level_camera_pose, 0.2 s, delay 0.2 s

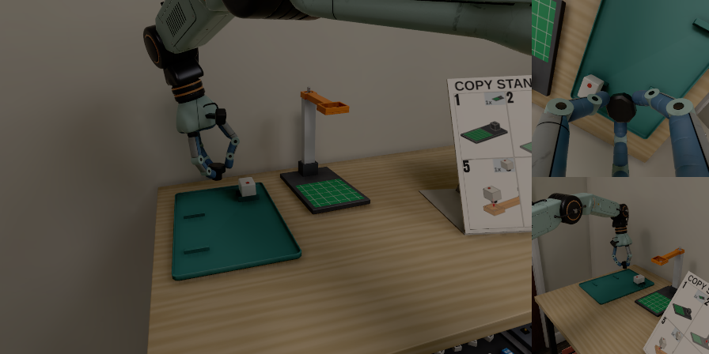R -115 247 652, 23 97 4, -96 23 -16, 34, tips 0 -24 146, 22 13 146, -23 13 146. Base. Camera 355, -2 39 92, 100 4 0
R471562413523597504404523484034t500500500i500500500m500500500 B500500500

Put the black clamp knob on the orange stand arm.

R484546427514598510416518449019t500514494i482490491m519489491
